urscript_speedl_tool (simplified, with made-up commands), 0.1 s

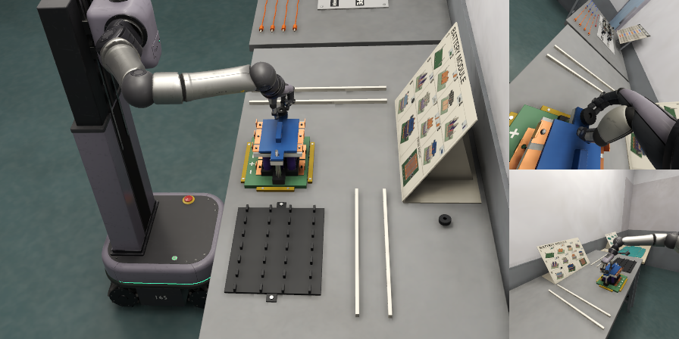R -36 1141 1496, -1 100 -1, 50 1 86, 34, tips 13 16 104, 20 63 105, 5 63 105, -8 34 55. Base. Camera 1263, -6 67 74, 100 9 0

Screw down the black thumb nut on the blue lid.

speedl(in_tool([0.000, -0.004, -0.007, 0.01, -0.01, -1.93]), a=5)
rq_move(149)
set_thumb([0.000, 0.000, 0.000])
set_index([0.000, 0.000, 0.000])
set_middle([0.000, 0.000, 0.000])
set_ring([0.000, 0.000, 0.000])
set_base([0.000, 0.000, 0.00])
